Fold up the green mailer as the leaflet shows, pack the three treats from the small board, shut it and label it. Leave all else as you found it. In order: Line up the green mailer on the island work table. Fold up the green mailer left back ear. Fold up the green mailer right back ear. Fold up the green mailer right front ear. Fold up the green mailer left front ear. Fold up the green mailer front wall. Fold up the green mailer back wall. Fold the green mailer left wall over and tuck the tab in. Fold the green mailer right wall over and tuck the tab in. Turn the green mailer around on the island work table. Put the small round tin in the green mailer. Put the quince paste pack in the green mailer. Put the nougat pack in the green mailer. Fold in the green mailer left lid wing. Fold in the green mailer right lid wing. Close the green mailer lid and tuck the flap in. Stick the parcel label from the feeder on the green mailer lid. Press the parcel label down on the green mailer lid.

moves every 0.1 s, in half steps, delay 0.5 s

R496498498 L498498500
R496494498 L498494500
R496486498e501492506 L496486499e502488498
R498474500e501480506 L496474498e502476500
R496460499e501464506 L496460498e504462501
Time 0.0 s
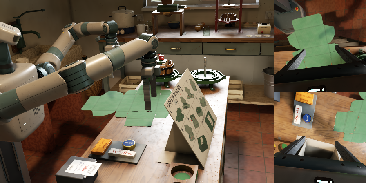C523 R506641554500600500522500597128e440586500 L456645671500600500522500598128e389590723

R496448499e501454508 L496448498e504450499
R496436498e501448510 L498436498e502440496
R498434498e501446510 L498434500e501438496
R498436498e501446510 L498434500e502438498
R498440498e501446508 L496440499e502442498
R496442499e501448506 L496442498e502444498
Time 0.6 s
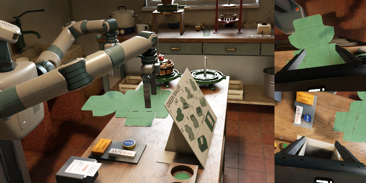C523 R506638554500600500522500597128e440583500 L456642671500600500522500598128e389587723

R496442499e501448506 L496442498e502444498
R496442498e501448506 L498442498e502444498
R496446498e501450506 L498444500e502446498
R498448498e501452506 L498448500e504450501
R498446498e501450508 L496444499e502446500
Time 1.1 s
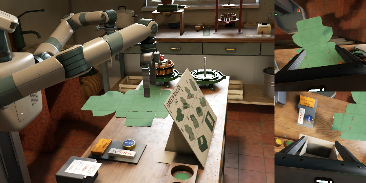C523 R506625554500600500522500597128e440571500 L456629671500600500522500597128e389575722

R498442498e501448508 L496444498e502444498
R496444499e501450506 L496444498e502444498
R496444499e501450506 L496444498e504444499
R496442498e501448506 L498442500e504444499
R496442498e501448506 L498442500e504444499
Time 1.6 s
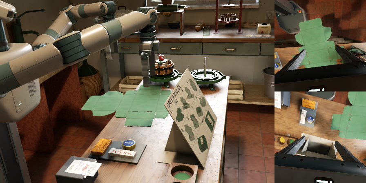C523 R505614554500600500522500597128e440560500 L456618671500600500522500597128e389563722

R496444498e501450506 L498444500e504446501
R496450498e503452504 L496448498e504450501
R496458498e504456502 L496458498e504456502
R496470498e503468504 L496470498e504468502
hold
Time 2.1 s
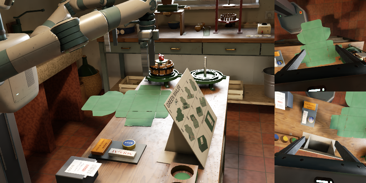C523 R506602554500600500522500597128e440548500 L456606671500600500522500597128e389552722

hold
hold
hold
hold
R497500475500518498500 L499496480500518500500
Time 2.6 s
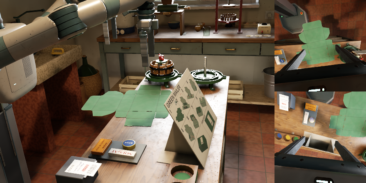C523 R506593554500600500522500597128e440538500 L456597671500600500522500598128e389542723

R497504447500540498500 L501498460500540498500
R500510405500570500500 L505502428500570498500
R500514373502594500500 L508502404500592498500
R500518355502608500500 L512504391500606500500
R499518349502614500500 L512506387500612500460
R499518351500614500500 L512506387500614500460
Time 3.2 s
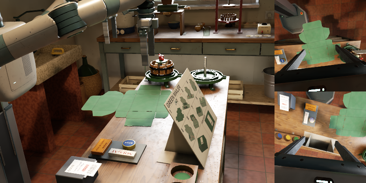C523 R506592554500600500522500597128e440537499 L456596671500600500522500597128e390541723

R498516353500616500500e473500414 L512506389498616500460
R498518353500616500500e468500417 L512506387498616500460
R499518351500616500500e467502423 L512506387498614500460
R499518351500616500500e469506430 L513506385498614500460
R499518349500614500500e472508436 L513506385498614500460
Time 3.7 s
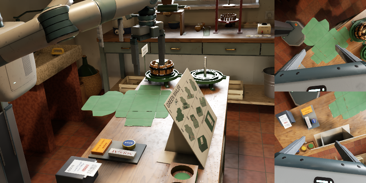C523 R506596529500600500577500564128e437537479 L458597653500600501576500565124e400528714

R501518349500614500500 L513506385498614500484
R501518351500614500500 L512504387498614500500
R499518351500616500500 L512504387498614500500
R499518351500616500500 L512504387498616500500
R499518351500616500500 L512506387498616500500e579508413
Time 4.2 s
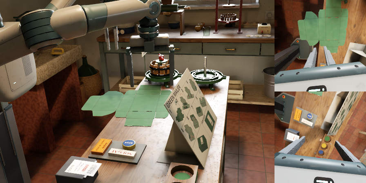C523 R506600498500600500599500485128e429537460 L461599630500600501599500487015e416517700

R501518351498614500500 L512506387498614500500
R500518353498614500500 L512508389498614500500
R500518357498612500500 L512506391498610500500
R497516377498596500500 L510506406498596500500
R498512405498576500500 L507504428498576500500
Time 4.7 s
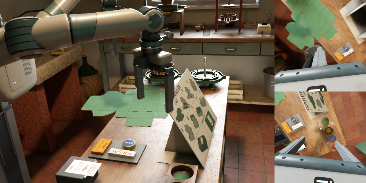C523 R507604467500600501555501416128e423539448 L464601606500600501557501418000e432512682

R497504443498546500500 L503502458498546500500
R497500475
hold
L498498502
hold
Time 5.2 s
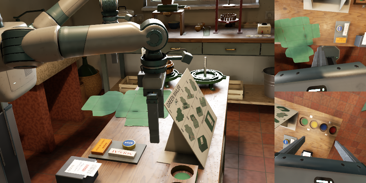C523 R508609437500600501477501403128e422545444 L467602583500600501481501402000e446514663

L498498500500500500500
hold
hold
R493496505
hold
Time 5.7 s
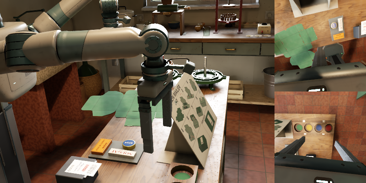C523 R508609429500600500458500409128e423547445 L468603578500600500461500408000e449515658

hold
hold
R496498501
hold
hold
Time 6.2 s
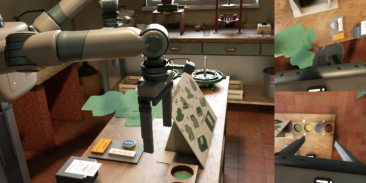C523 R508609429500600500458500409128e423547445 L468603578500600500461500408000e449515658

hold
L499498504
L501496508
L504494513500498498500
L506490517501496496500
L509488523501494496500
L512486530502494496500
L516484536503492494500e484488518
L517482540503492494500e477484519
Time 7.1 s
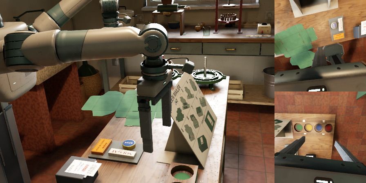C523 R507609429500600500458500409128e423546444 L468603578500600500461500408000e449515659

L519478545503490492500e473480523
L518474551503490492500e470482528
L519472557503488492500e468482532
L520470563501488492500e465482536
L520468567501486492500e461482537
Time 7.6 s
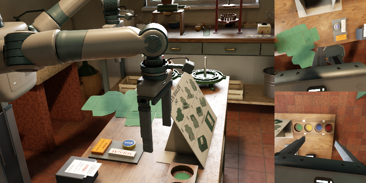C523 R507609429500600500458500409128e423546444 L471600583503600501466502406000e447514662

L519466571501486492500e457484541
L519466577501484490500e455484541
L516466581501484490500e450486544
L514464584501482490500e448488546
L509466588499482492500e446492548
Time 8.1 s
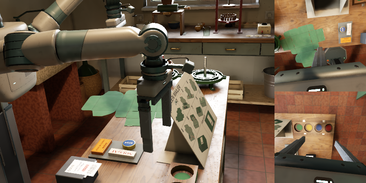C523 R507609429500600500458500409128e423546444 L476595594508600503473505404000e440510669

L507464590499480492500e443494549
L505466591497480492500e441496551
L500468593497480492500e439502553
L496472594495482493500e437506554
L492476596495482493500e435512554
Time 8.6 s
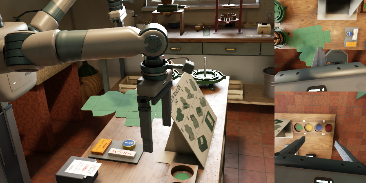C523 R507609429500600500458500409128e423546444 L480588611514599504485506401000e429507679

L490478594493482495500e435516554
L486484591493482495500e437524554
L483488589491482495500e437528553
L481494584491482495500e439534553
L478500580488484497500e441540553
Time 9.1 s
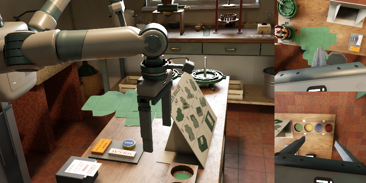C523 R507609429500600500458500409128e423546444 L481582630519598503499503400000e415507692

L477506574486484496500e447546550
L477512568486486498500e450550548
L476518560486488498500e456556545
L477522552484490500500e460562543
L479528542484492500500e467566540
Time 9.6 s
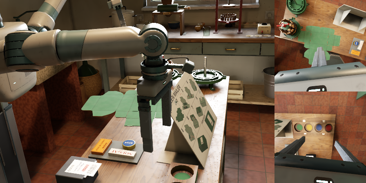C523 R507609430500600500458500409128e423547444 L478580649522597499512496401000e400513705

L480532534482494502500e473570537
L483536524482496502500e480572534
L484538516482498502500e486574530
L487542508484500502500e495576528
L488546500483500504500e505580523
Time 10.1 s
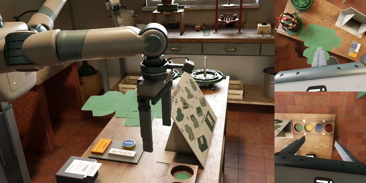C523 R507609430500600500458500409128e423547444 L474583662524596489521484403000e388525716

L491548493485502506500e516580518
L494548485485504506500e522584515
L497548477487506506500e531580510
L498546469487506508500e542582505
L499546462489508509500e548582502
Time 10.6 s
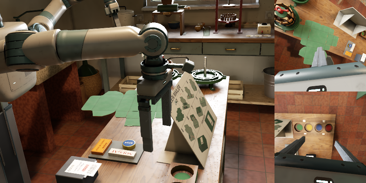C523 R507609430500600500458500409128e423547445 L471591667523594477523471407000e383541724

L502542456491510509500e555578497
L504538452493512507500e559570493
L507534448495512507500e564562486
L507530444495514507500e567558482
Re505502507 L507524442497514508500e571548479
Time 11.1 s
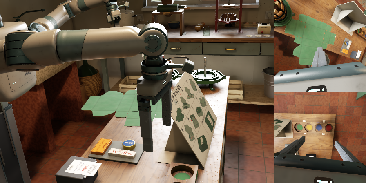C523 R507609430500600500458500409128e423547444 L471602663518592466522462410000e386557727

L506520440499516506500e573538477
L508514438501516504500e576530473
L508510437503518504500e578522470
L508508440506518503500e574510469
L507504444508518503500e573502467
